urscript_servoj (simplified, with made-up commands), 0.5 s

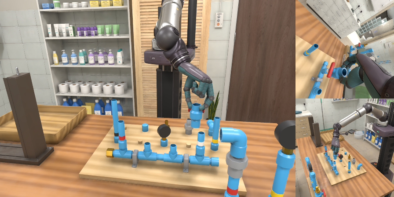R joints -25 66 -16 47 -121 -50 76, 725 318 984, 30 -1 -95, 5 100 1, 22, tips 15 27 124, 24 65 125, 6 63 125, -10 43 56, -22 42 51. Torso joints 757. Base. Camera 1358 402 1243, -87 -35 -35, -36 93 -3
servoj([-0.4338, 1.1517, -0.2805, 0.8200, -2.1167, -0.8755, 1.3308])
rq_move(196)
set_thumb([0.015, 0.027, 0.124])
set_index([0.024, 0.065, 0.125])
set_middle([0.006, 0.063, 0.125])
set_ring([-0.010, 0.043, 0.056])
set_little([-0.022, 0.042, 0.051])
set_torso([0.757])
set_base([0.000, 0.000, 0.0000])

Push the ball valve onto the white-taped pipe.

servoj([-0.4395, 1.2377, -0.2943, 0.6499, -2.1334, -0.9391, 1.3879])
rq_move(234)
set_thumb([0.016, 0.040, 0.121])
set_index([0.023, 0.059, 0.123])
set_middle([0.006, 0.057, 0.122])
